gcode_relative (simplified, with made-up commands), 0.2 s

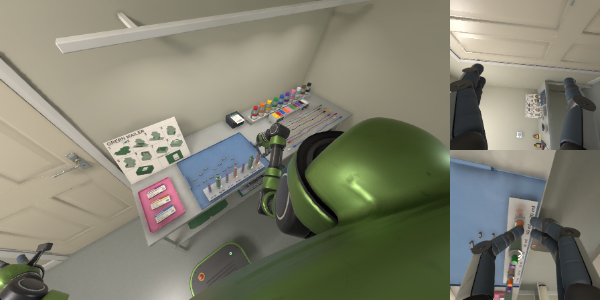R 447 -541 147, -5 -2 -100, -96 -27 6, 10, tips 0 -10 142, 12 17 147, -12 16 147. L 465 486 387, 83 56 0, 0 0 -100, 126, tips 0 75 145, 12 -74 147, -12 -74 147. Base. Head -33 52. Camera 93 -37 900, 52 -34 -78, -55 -84 0

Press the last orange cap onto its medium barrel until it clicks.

T1 G91 G1 X0.2 Y0.3 Z-0.2 A0.0 B0.0 C0.0 S23.2
T1 M100 (thumb) 0.0 -4.8 1.7
